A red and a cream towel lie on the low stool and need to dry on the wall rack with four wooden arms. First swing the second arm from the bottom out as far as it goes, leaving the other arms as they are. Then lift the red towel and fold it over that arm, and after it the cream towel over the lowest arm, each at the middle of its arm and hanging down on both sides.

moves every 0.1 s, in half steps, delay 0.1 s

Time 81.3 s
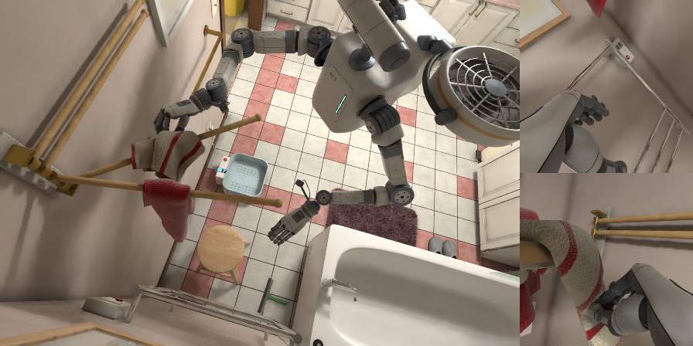C566 R442700364460561432426435485003t517537625i523556627m505555627r488554619l473549609e498697466 L537779309464587466573549547070t515496624i521411626m504411625r487410622l472409609e638729336

hold
R498486504
R498470507498500501500
R496450511496500501500e498474510
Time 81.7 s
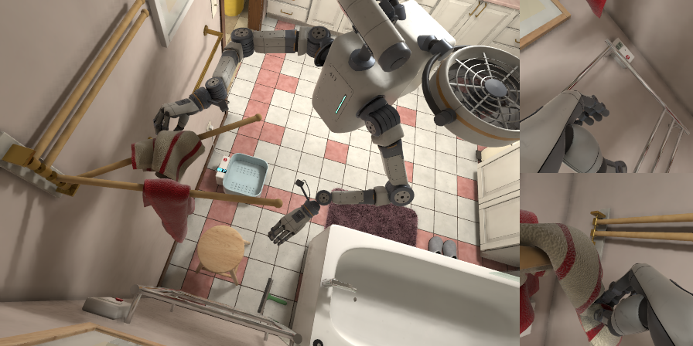C566 R442699364460561432426435485003t517537625i523556627m505555627r488554619l473549609e498696466 L537779309464587466573549547070t515496624i521411626m504411625r487410622l472409609e638729336

R496436514496500501500e496464508
R496428514496500501500e497462505
R498428510496502501500e498462504
R498428501498500504500
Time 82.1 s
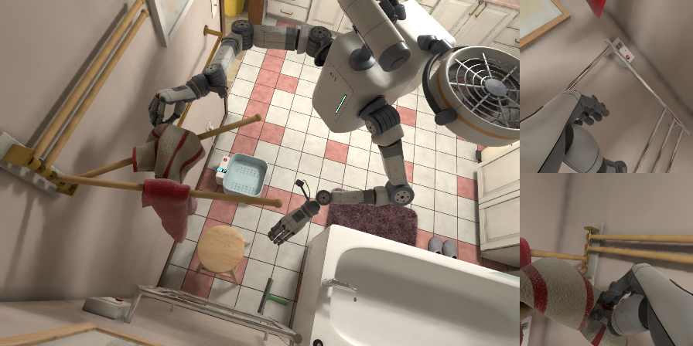C566 R441685367459559430426433487003t517537625i523556627m505555627r488554619l473549609e497690468 L537779309464587466573549547070t515496624i521411626m504411625r487410622l472409609e638729336

R502424493501500507500
R507422487502500509500
R509422485502500509500
R514428479503498510500
